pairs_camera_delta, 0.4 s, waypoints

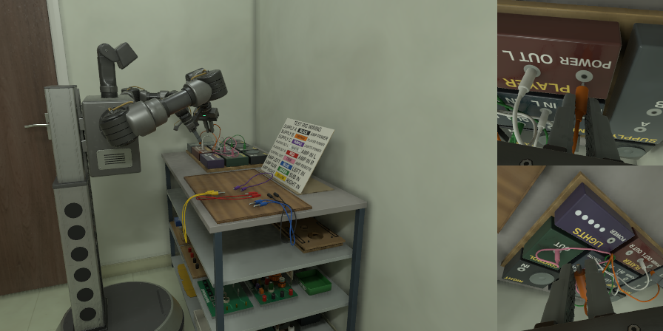R -189 -175 1758, 13 71 69, -97 -6 23, 12. L -291 -154 2132, 48 82 31, -19 -24 95, 12. Base. Camera 501, 0 -97 -26

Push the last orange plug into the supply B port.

R: position x=+0 y=+0 z=-1 rotation rx=+0.1 ry=-0.1 rz=-0.1 grip=-12 | L: position x=+0 y=+4 z=+1 rotation rx=+0.1 ry=-0.2 rz=-0.3 grip=-12 | base forward=+0 left=+0 turn_left=+0.0
